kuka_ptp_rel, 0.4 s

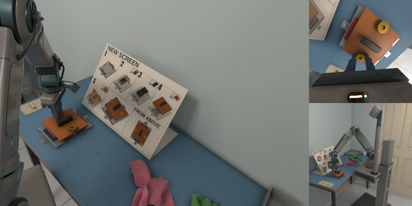R joints -56 33 9 109 -8 39 -73, 282 429 51, 1 0 -100, -61 -80 0, 26. Torso joints 476. Camera 171 -240 673, 52 56 -64, 81 -57 15

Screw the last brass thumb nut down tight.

PTP_REL {A1 -9.35, A2 -0.20, A3 -12.08, A4 0.12, A5 11.03, A6 -0.22, A7 42.10}
GRIP(20.0)
